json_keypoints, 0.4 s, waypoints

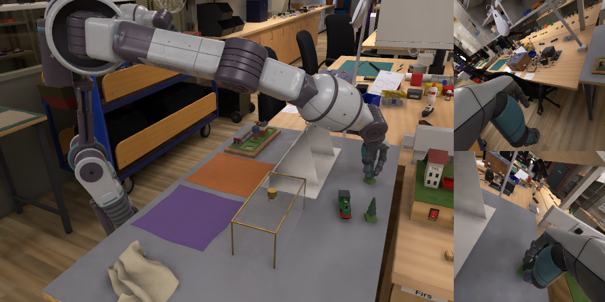R 801 -603 895, 0 0 -100, 96 29 0, 13, tips 21 40 154, 34 73 155, 9 75 154. L 522 403 1127, 0 0 -100, -100 0 0, 35, tips 21 -20 153, 21 -96 155, 9 -54 93. Base. Camera -97 -1350 1506, 38 82 -44, 90 -44 -3
{"right": {"points": [801.6, -603.1, 1014.9, 785.6, -608.3, 895.0, 817.2, -598.6, 894.9], "thumb": [21.2, 40.2, 153.6], "index": [34.4, 72.6, 155.1], "middle": [8.9, 74.7, 154.2]}, "left": {"points": [522.1, 402.9, 1247.5, 494.5, 403.2, 1127.5, 549.5, 403.3, 1127.5], "thumb": [21.3, -19.8, 152.8], "index": [21.5, -96.2, 154.6], "middle": [8.8, -54.4, 92.7]}, "base": [0.0, 0.0, 0.000]}

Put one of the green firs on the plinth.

{"right": {"points": [800.9, -605.0, 1027.4, 791.0, -608.4, 907.4, 810.1, -602.5, 907.3], "thumb": [22.1, 45.3, 152.6], "index": [33.3, 69.4, 154.2], "middle": [8.8, 72.8, 153.4]}, "left": {"points": [522.2, 402.7, 1247.8, 494.5, 403.1, 1127.8, 549.6, 403.1, 1127.8], "thumb": [21.2, -19.8, 152.8], "index": [21.8, -96.2, 154.6], "middle": [8.8, -54.6, 91.9]}, "base": [0.0, -0.2, 0.000]}
